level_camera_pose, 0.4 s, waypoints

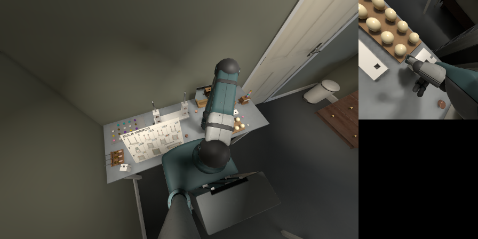R 202 942 450, -22 80 56, 29 60 -74, 0, tips 87 72 77, 20 42 113, 5 40 110. Base. Head -18 62. Camera 1028, 0 88 47, 100 0 0
R550736363478580556529560426000t500500500i500500500m500500500 B500500500 E500500

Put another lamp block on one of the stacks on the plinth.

R550733363478580556529560426000t478515501i500498499
